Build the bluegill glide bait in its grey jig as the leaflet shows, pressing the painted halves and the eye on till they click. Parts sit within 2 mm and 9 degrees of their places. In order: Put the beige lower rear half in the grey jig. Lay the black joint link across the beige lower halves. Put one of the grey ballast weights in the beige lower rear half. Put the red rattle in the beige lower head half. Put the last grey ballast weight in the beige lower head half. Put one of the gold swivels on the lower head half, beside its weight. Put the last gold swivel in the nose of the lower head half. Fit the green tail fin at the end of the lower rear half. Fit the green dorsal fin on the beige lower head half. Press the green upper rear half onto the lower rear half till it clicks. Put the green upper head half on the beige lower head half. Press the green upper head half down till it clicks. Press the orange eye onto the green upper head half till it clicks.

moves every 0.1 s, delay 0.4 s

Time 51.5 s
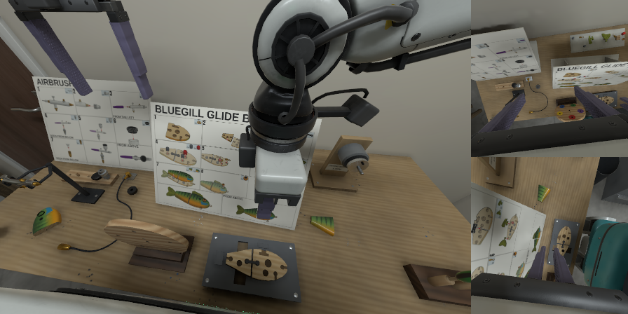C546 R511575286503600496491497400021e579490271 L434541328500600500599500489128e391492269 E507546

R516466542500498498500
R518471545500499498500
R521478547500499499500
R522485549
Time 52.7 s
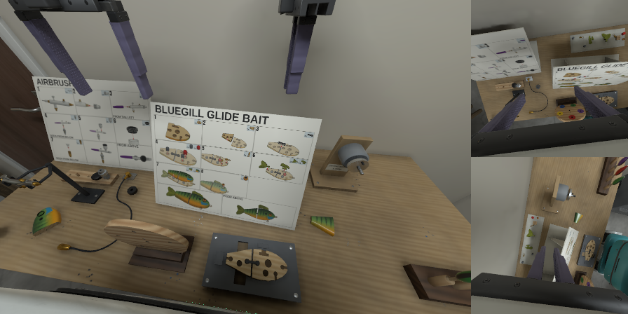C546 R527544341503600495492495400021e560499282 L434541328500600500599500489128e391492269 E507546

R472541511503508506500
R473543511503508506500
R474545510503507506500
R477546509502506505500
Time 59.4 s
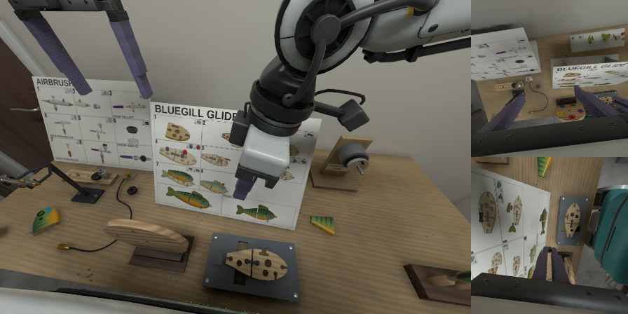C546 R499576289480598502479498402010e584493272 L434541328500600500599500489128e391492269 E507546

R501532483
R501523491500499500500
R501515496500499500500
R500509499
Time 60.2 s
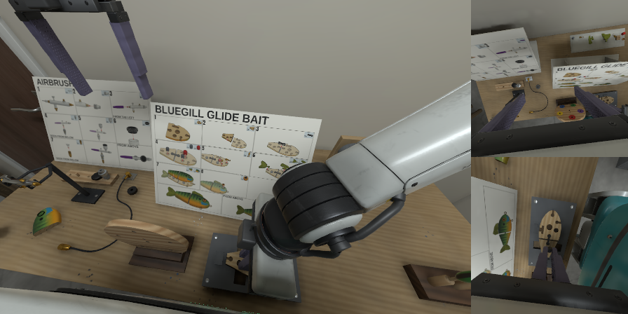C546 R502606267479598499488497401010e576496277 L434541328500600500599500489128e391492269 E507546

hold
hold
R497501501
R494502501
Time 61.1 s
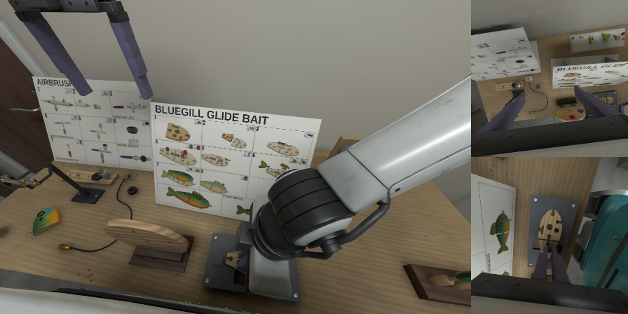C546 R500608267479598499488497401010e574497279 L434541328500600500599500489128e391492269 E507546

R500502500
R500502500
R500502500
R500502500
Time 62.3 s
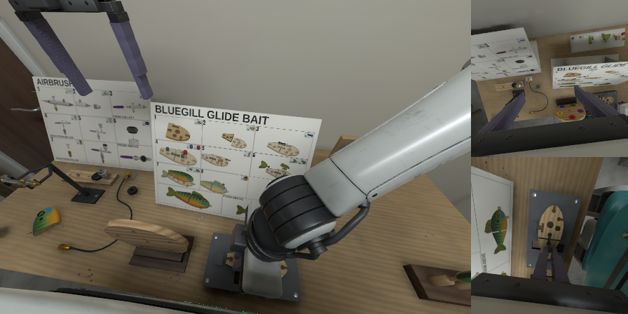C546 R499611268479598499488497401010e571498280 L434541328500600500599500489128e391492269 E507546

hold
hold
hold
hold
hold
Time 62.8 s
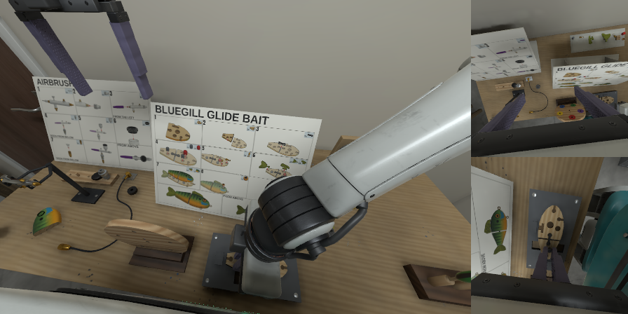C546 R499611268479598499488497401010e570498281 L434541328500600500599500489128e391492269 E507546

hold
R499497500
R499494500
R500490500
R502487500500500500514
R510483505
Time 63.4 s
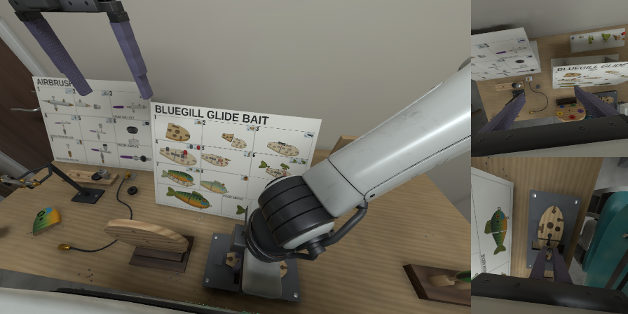C546 R499611268479598499488497401016e570498281 L434541328500600500599500489128e391492269 E507546

R520480510500500499500
R534480516500500498500e543498479
R544481521500500497500e551502475
R548482523501500497500e552508472
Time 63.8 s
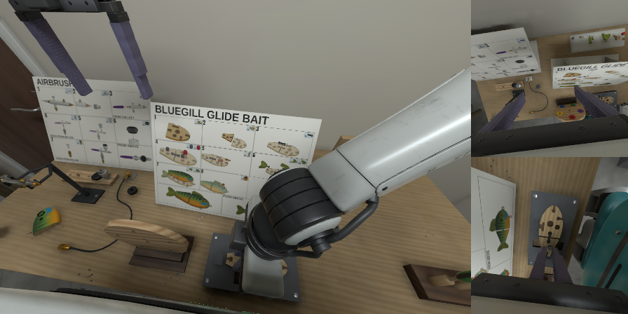C546 R499607268479598500488497401016e573497279 L434541328500600500599500489128e391492269 E507546

R549483525501501497500e547510470
R549485526500501497500e540512471
R548486528500500497500e532512474
R546489533500500496500
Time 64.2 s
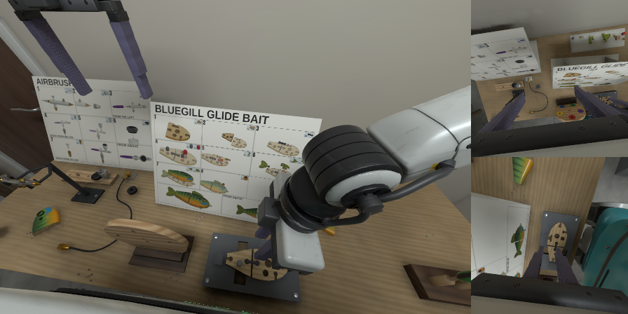C546 R513598275482598500488498401030e591497271 L434541328500600500599500489128e391492269 E507546

R543492539
R536496545
R529500550501500498500e497506510
R518505554e487504521
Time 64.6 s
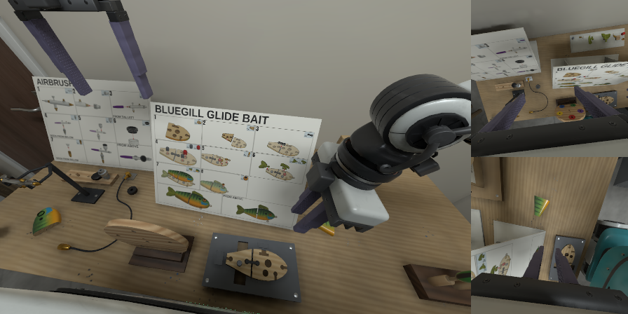C546 R534591286484599501488499401030e610502258 L434541328500600500599500489128e391492269 E507546

R508510557501500499500e481507530
R502514558e476510535
R499516558e472512536
R496517557501500498500e467515537
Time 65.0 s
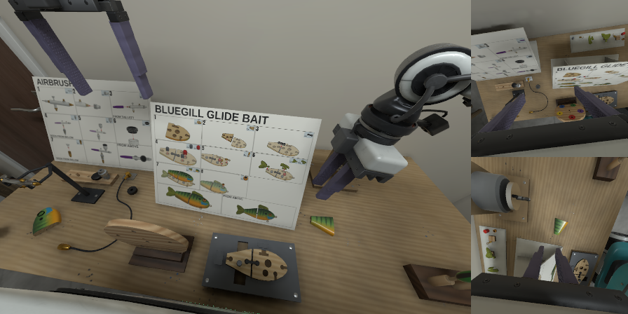C546 R549589305486599501488499401030e614507257 L434541328500600500599500489128e391492269 E507546

R494519555502500496500e462516536
R493521551503501494500e459516533
R492522545503501492500
R493522535503500493500
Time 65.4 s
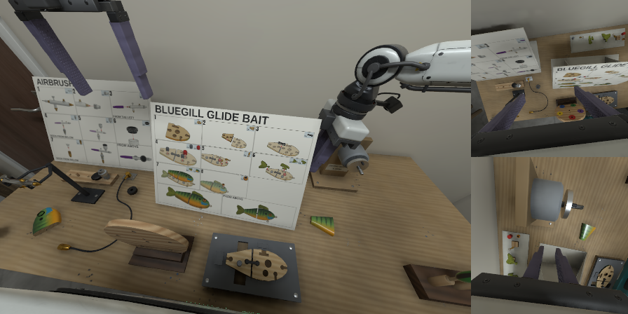C546 R551594329487599500488498401030e605512271 L434541328500600500599500489128e391492269 E507546

R494520525502500494500
R496516516
R498512509502500498500
R500508504
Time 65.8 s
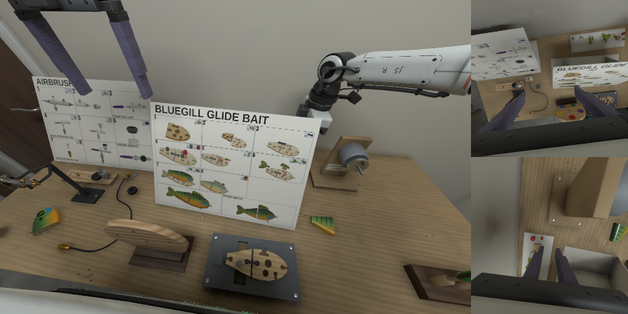C546 R549602351494600501487501401030e587519285 L434541328500600500599500489128e391492269 E507546

R499504502
R499502500
hold
hold
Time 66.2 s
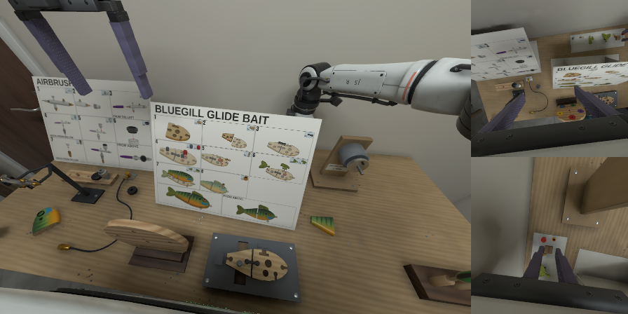C546 R547609358500600503487503401030e578525290 L434541328500600500599500489128e391492269 E507546

hold
R500502500
R499505500
R499507500
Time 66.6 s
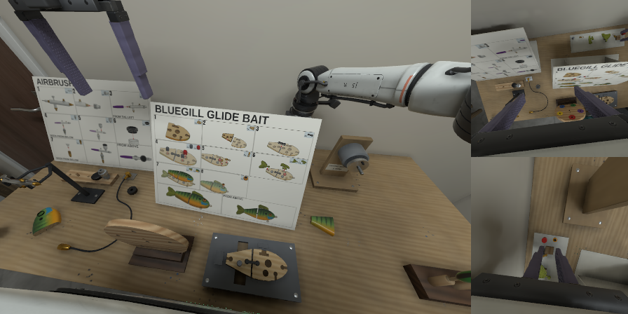C546 R547610359500600504487504401030e578526290 L434541328500600500599500489128e391492269 E507546

R500508500
R500508500
R500508500
R500506500
R500505500
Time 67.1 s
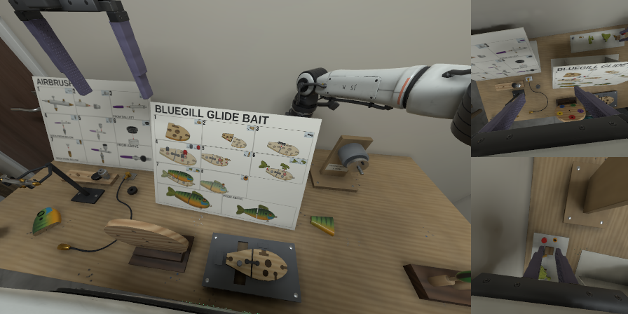C546 R547612359500600504487504401030e578527290 L434541328500600500599500489128e391492269 E507546

R500503500
R500502500
R500501500500500500470
hold
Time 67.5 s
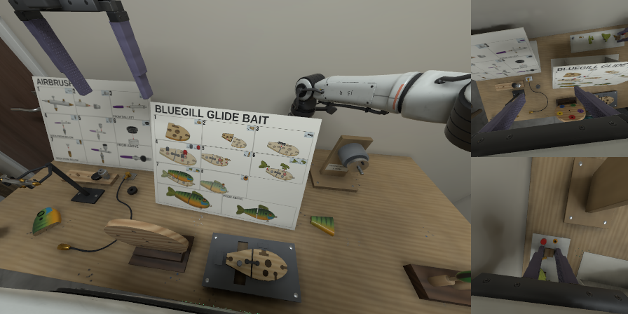C546 R547615359500600504487504401030e578528291 L434541328500600500599500489128e391492269 E507546

hold
hold
hold
hold
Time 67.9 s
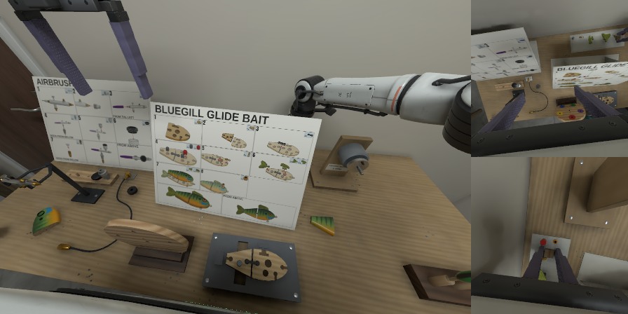C546 R547616359500600504487504401030e578529291 L434541328500600500599500489128e391492269 E507546

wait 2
R500500499
R500500498
R500500496
R499500494
R499500494
R500500494
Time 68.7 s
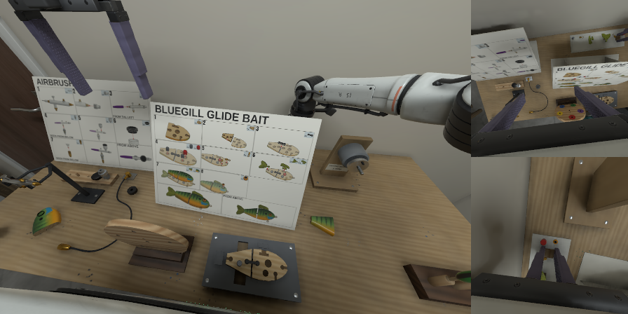C546 R547616358500600504487504401024e578529291 L434541328500600500599500489128e391492269 E507546

R500500494
R499500494
R499500495
R499500496
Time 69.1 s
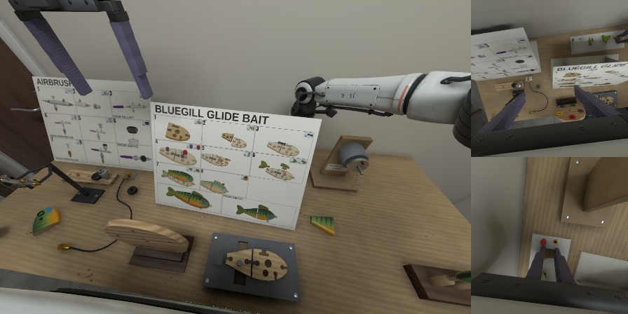C546 R547616356500600504487504401024e579528290 L434541328500600500599500489128e391492269 E507546

R500500497
R500500497
hold
hold
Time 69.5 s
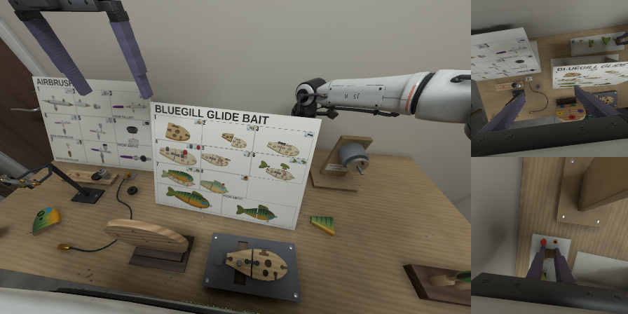C546 R546616354500600504487504401024e581526289 L434541328500600500599500489128e391492269 E507546

hold
hold
R500500500500499500510
R500500500500499500506
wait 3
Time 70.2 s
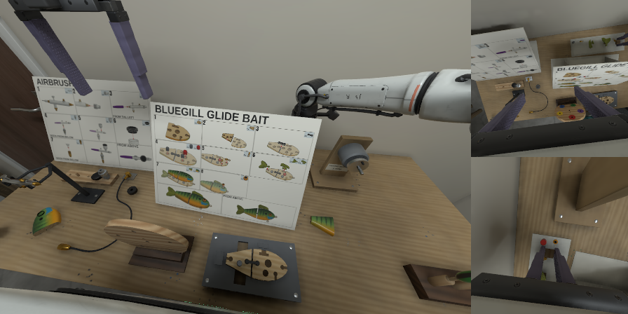C546 R546616353500600504487504401024e582526289 L434541328500600500599500489128e391492269 E507546

hold
hold
hold
R500497500
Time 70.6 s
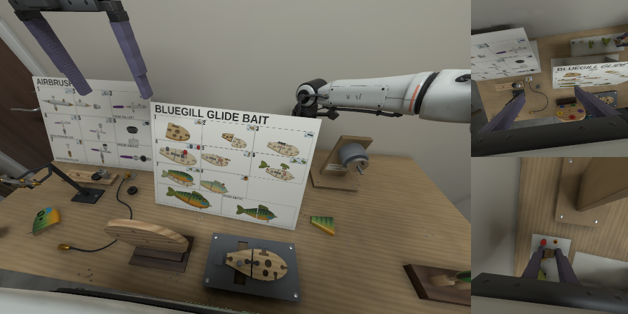C546 R546616353500600504488504401034e582526289 L434541328500600500599500489128e391492269 E507546

R500493500
R500489500
R500486500500500500495
R501482500
R504479501499502500500
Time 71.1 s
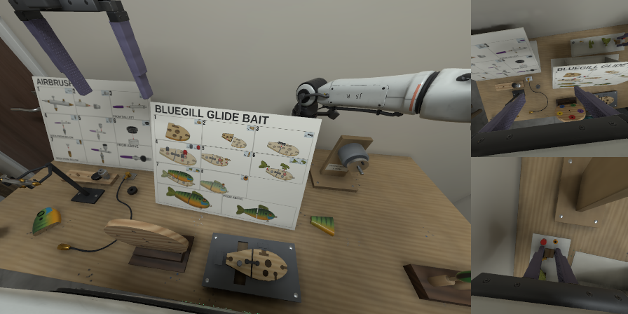C546 R546616353500600504488504401030e582526289 L434541328500600500599500489128e391492269 E507546

R514481505498505500500
R523488508497507500500
R521498507498506500500
R513507504499503500500e499504502
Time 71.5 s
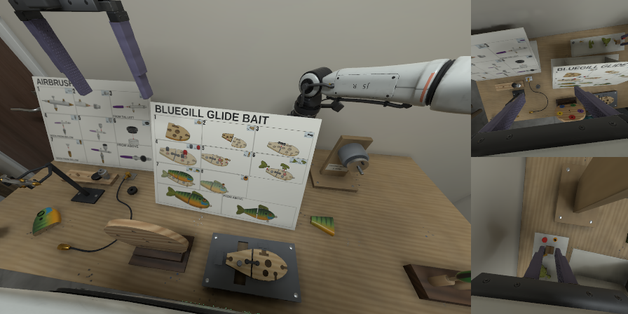C546 R547609353500600504488504401024e583523288 L434541328500600500599500489128e391492269 E507546

R506510501
R501509501
R500506500500501500500
R500503500
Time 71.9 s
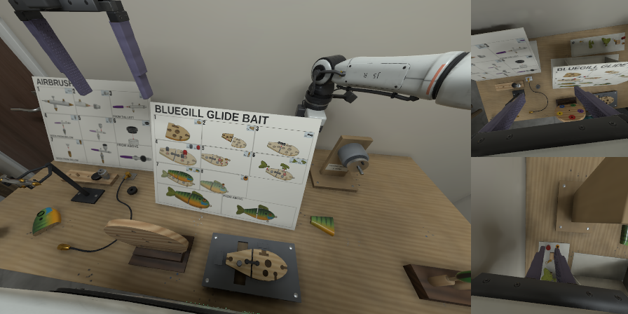C546 R554605356500600500479500402025e583522288 L434541328500600500599500489128e391492269 E507546

R500502500500500500500
hold
R500500500
hold
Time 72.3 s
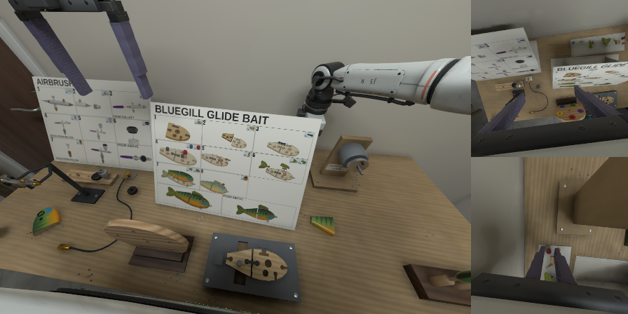C546 R555608356500600500478500402025e583524288 L434541328500600500599500489128e391492269 E507546

hold
R498502501
R496505501
R496507501
R497508501
R498508501
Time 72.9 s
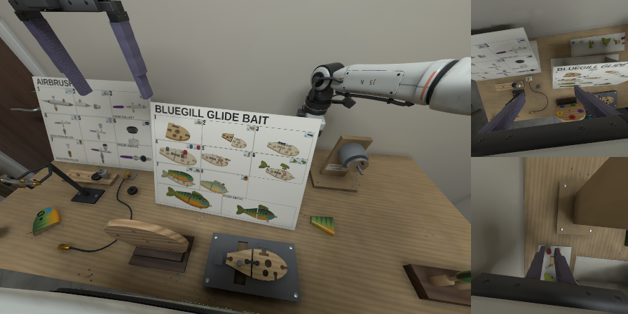C546 R555609356500600500478500402025e583524288 L434541328500600500599500489128e391492269 E507546

R499507501
R500506500
R500505500
R501503500
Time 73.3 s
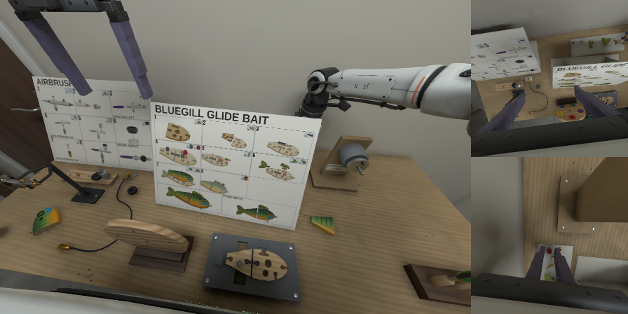C546 R554611356500600500478500402025e582526289 L434541328500600500599500489128e391492269 E507546

R500502500
R500501500500501500476
hold
R500500500500500500500
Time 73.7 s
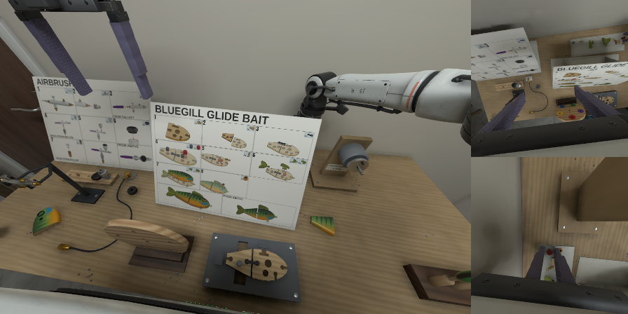C546 R554614356500600500478500402025e581527289 L434541328500600500599500489128e391492269 E507546

hold
hold
hold
hold
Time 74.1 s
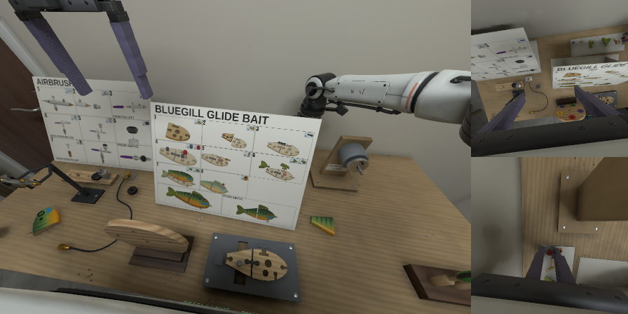C546 R554615356500600500478500403021e581528289 L434541328500600500599500489128e391492269 E507546

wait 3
R500497500
R500493500
R500488500
R500485498
R502481491
R503477482500499500500
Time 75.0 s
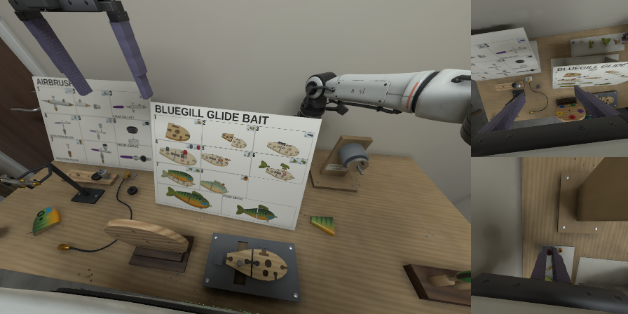C546 R554614356500600500478500402013e581528289 L434541328500600500599500489128e391492269 E507546

R506475469500498500500
R507475458499498500500e531472474
R507478452499498500500e531473470
R505481449498498500500e529478469
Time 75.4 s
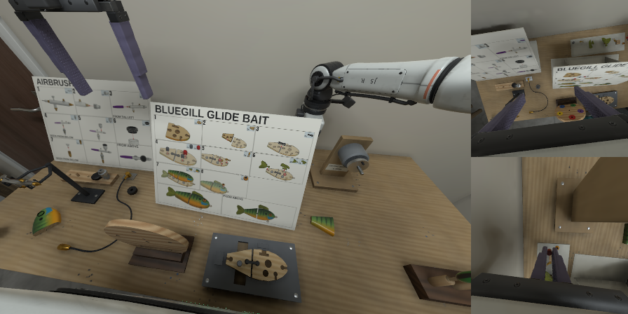C546 R554606354500600500478500402013e584523288 L434541328500600500599500489128e391492269 E507546

R501486447e525482470
R496491447
R490497447
R486502448
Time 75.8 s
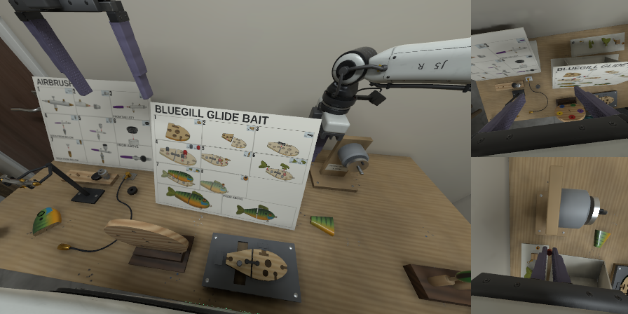C546 R557596335500600501481501402013e597511277 L434541328500600500599500489128e391492270 E507546

R481505450e506492487
R476507452e499490493
R471509455499499501500e492490500
R467510458
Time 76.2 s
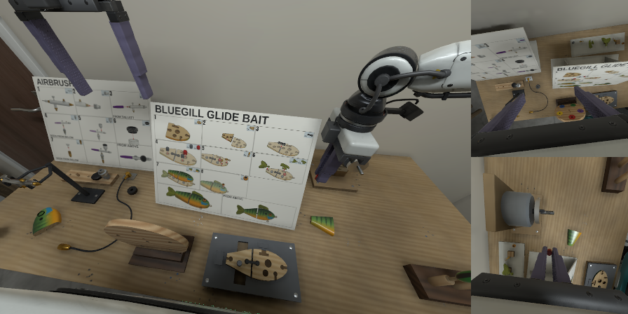C546 R555593312501600500482501402013e607505264 L434541328500600500599500489128e391492270 E507546

R463510461499498500500
R460510464
R459512466499498501500
R460513468499497501500
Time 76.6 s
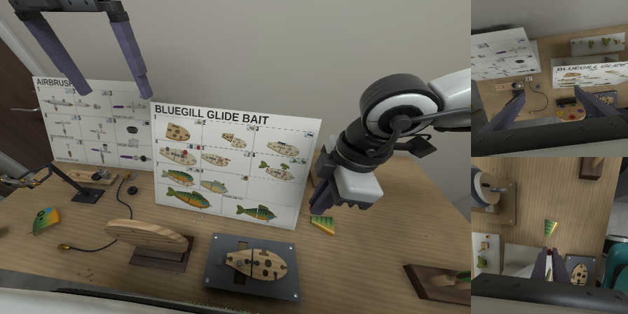C546 R544596292500600500483500402013e607501261 L434541328500600500599500489128e391492270 E507546

R467513474500497501500e460494518
R475512482e467496513
R483510489e478500510
R491509493499499501500e487502507
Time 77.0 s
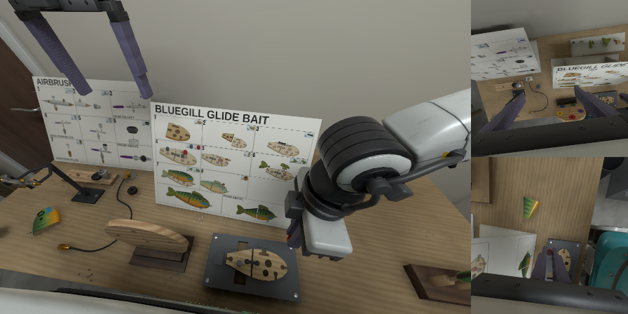C546 R527601275501600500486500401013e593496269 L434541328500600500599500489128e391492269 E507546

R496507497
R498504499
hold
hold
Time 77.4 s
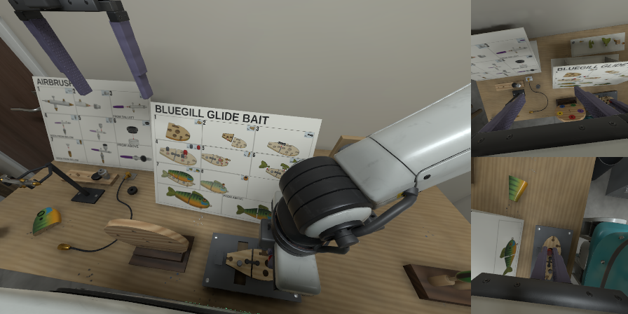C546 R518605268501600500488500401013e578494275 L434541328500600500599500489128e391492270 E507546

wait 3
R500502501501501500500
R500504500502501500500
R500504500
R500503500
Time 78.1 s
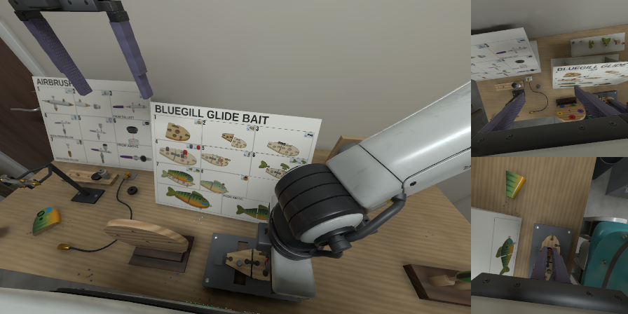C546 R516607267500600499489499401013e576495277 L434541328500600500599500489128e391492269 E507546

R500502500
R500502500
R500502500
R500502500
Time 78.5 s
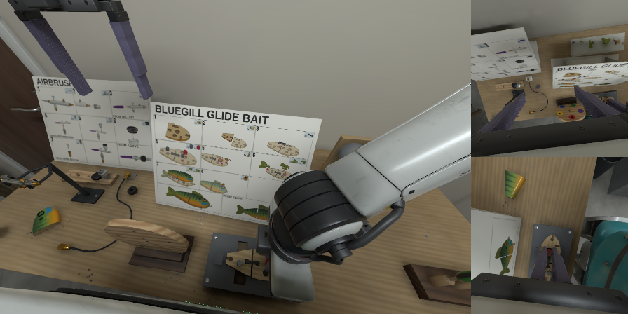C546 R517609268500600501488501401013e574495277 L434541328500600500599500489128e391492269 E507546

R500502500
R500503500
R500503500
R500503500
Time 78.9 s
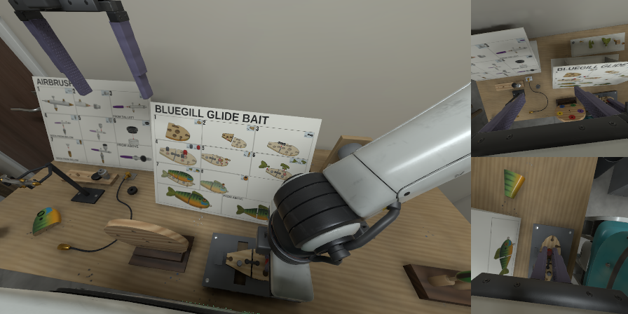C546 R516610268500600501488501401013e574495277 L434541328500600500599500489128e391492269 E507546

hold
hold
hold
R500500500500500500510
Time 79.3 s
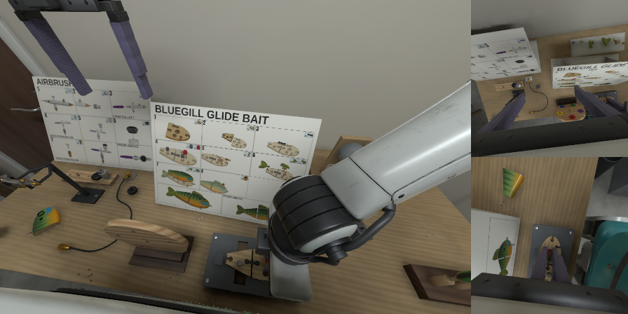C546 R517611267500600501488501401013e573495278 L434541328500600500599500489128e391492269 E507546

R500500500500500500506
hold
hold
hold
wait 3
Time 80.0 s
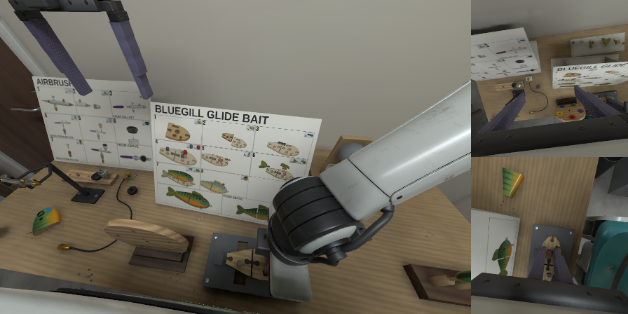C546 R517611267500600501488501401023e573496278 L434541328500600500599500489128e391492269 E507546

R500497500 L504502508500496500460
R500494500 L508505518500490499460
R500490501 L513509530501484499460
R501486501 L517513539501479498500
R506480503500502500500 L519516541501477498500
R512475506500505500500 L520518540501476498460
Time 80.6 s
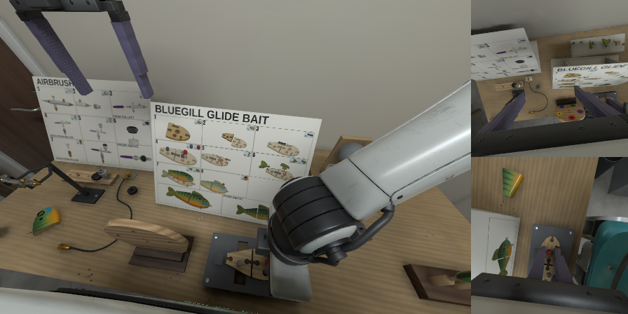C546 R517611267500600501488501401019e573496278 L434541329500600500599500490128e392492270 E507546

R523474512500509500500 L521521536501475497460
R534474519500512500500 L522524531501473497460e518518523
R540475521499513500500 L523527525501472497460
R541477522499514499500 L523529520501471497465
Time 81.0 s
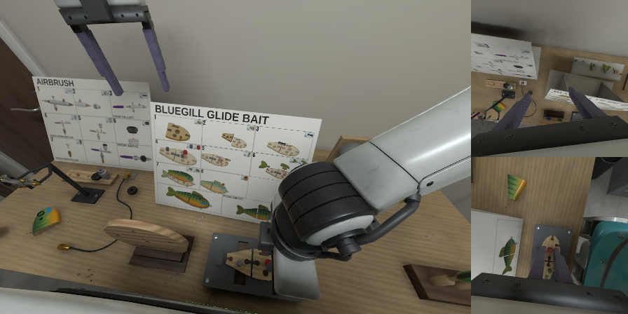C546 R518604268500600501487501401019e578493274 L442547345503600500598497521088e403493281 E507546

R540478522500515499500e534506468 L523531514500471496500e507516513
R540477522500515499500e529506469 L522532511500471496500
R541477522500514499500e525508472 L522533509499471496500
R541477522500514499500e521510477 L522534507499471496500
